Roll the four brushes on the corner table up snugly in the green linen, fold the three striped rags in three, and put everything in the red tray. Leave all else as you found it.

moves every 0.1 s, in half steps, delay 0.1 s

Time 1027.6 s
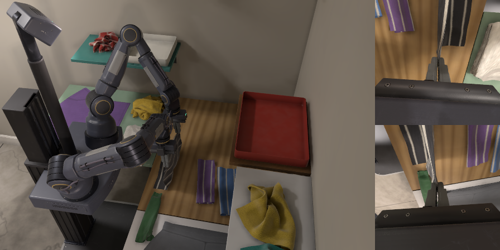C544 R465808499508597477597487480002e445717443 L476811557512599497403513520002e426696595

R527526491500500496500 L526528493500500496500
R529526490500502496500 L529526494500500496500
R527526491500502496500 L527524495501500495500
R527526491500500496500 L527524495501500495500
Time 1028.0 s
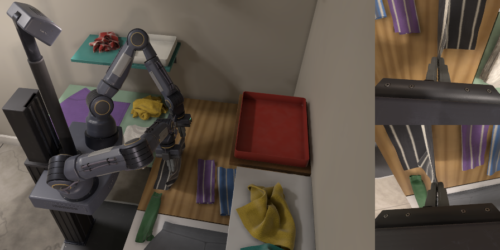C544 R471814498511597477597484479002e447721444 L483817556515599496403516521002e433701594

R527524491500500496500 L526526493500500496500
R525524492500500496500 L525524494500498496500
R523524491499500494500 L523524495500498496500
R521522492 L523522495500500496500
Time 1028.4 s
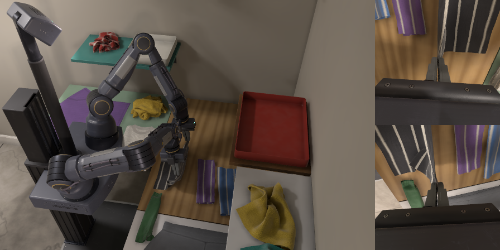C544 R477819497513596476596482479002e449725445 L488823554518598496404519520002e439706593

R517522494498500497500 L519522496500500496500
R516522492498500497500 L517522497e522522498
R515522493500500496500e507520500 L517520497501500495500e520522498
R513520494500500496500e506520499 L514520496
